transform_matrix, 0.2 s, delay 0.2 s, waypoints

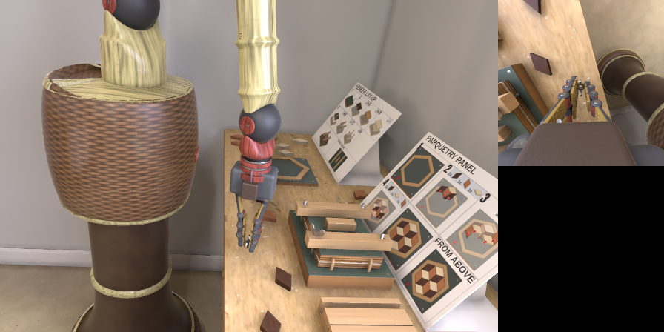R 360 -270 56, 1 -1 -100, -98 20 -1, 13. Base. Camera 326 -933 556, 3 90 -43, 99 2 10
matrix: -0.200 -0.980 0.012 0.360 -0.980 0.199 -0.012 -0.270 0.009 -0.014 -1.000 0.056; gripper: 0.013
base: 0.000 0.000 0.000

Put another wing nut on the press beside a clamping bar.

matrix: -0.185 -0.983 0.008 0.385 -0.983 0.185 -0.013 -0.251 0.011 -0.010 -1.000 0.091; gripper: 0.000
base: 0.000 -0.001 0.000
